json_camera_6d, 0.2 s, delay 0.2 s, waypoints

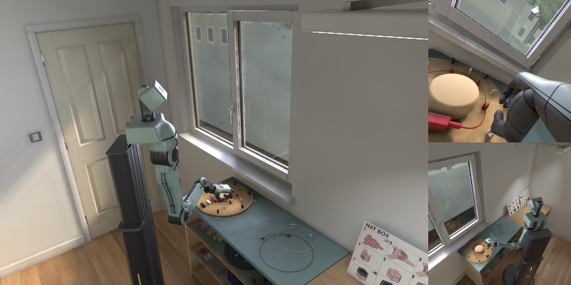R 87 390 2283, 28 80 54, 90 -41 14, 8, tips 22 37 129, 24 75 131, 8 53 89, -13 48 80. Base. Camera 1381, -6 -91 -41
{"arm": {"position": [0.087, 0.390, 2.283], "rotation": [-0.330, -0.445, 0.832, 0.901, -0.410, 0.138], "gripper": 0.008, "thumb": [0.022, 0.037, 0.129], "index": [0.024, 0.075, 0.131], "middle": [0.008, 0.053, 0.089], "ring": [-0.013, 0.048, 0.080]}, "base": [0.000, 0.000, 0.000]}

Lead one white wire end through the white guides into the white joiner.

{"arm": {"position": [0.163, 0.388, 2.225], "rotation": [-0.349, -0.444, 0.825, 0.890, -0.432, 0.144], "gripper": 0.008, "thumb": [0.022, 0.037, 0.129], "index": [0.023, 0.075, 0.131], "middle": [0.008, 0.053, 0.090], "ring": [-0.013, 0.048, 0.080]}, "base": [0.000, 0.000, 0.001]}
